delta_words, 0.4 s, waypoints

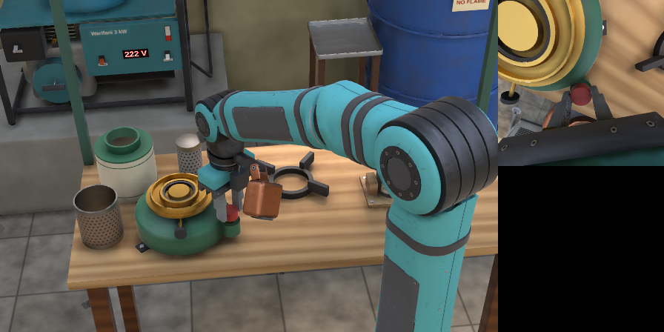R -75 1008 1152, 0 100 0, 70 0 71, 33. Camera 1799, -2 62 79, 100 4 0

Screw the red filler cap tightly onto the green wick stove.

R right 0 open 11
